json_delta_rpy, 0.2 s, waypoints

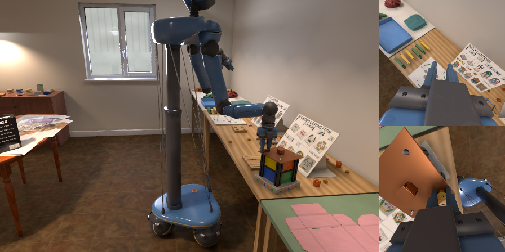R 286 -624 993, -1 0 -100, -98 19 0, 22. L 481 447 1315, 66 38 -65, 50 -87 0, 26. Base. Camera -365 -1728 1523, 20 93 -31, 98 -21 1

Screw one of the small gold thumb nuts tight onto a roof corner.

{"right": {"position": {"x": 1.2, "y": 0.5, "z": 0.8}, "rotation": {"roll": 0.0, "pitch": -0.7, "yaw": -27.5}, "grip": 0.13}, "left": {"position": {"x": 0.5, "y": 0.3, "z": -0.4}}, "base": {"forward": 0.0, "left": 0.1, "turn_left": 0.0}}
